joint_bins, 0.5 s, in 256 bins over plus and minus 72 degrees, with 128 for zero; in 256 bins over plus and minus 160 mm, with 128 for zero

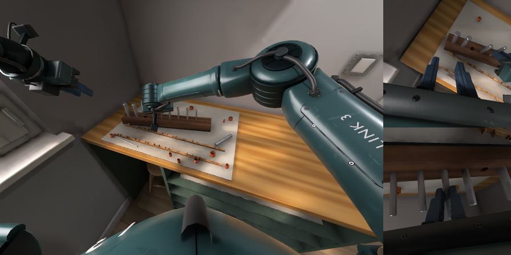R joints 107 -13 -118 68 -110 53 -97, 588 155 88, 69 16 -71, -23 97 -1, 11. L joints 122 79 -98 120 -99 78 43, 472 350 234, 64 0 -77, 1 -100 1, 29. Torso joints 265. Base. Head 1 42. Camera 113 2 418, 74 2 -67, 3 -100 0

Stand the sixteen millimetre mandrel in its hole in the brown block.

125 127 126 127 125 127 130 0 128 128 128 128 128 128 128 67 128 128 128 128 128 128
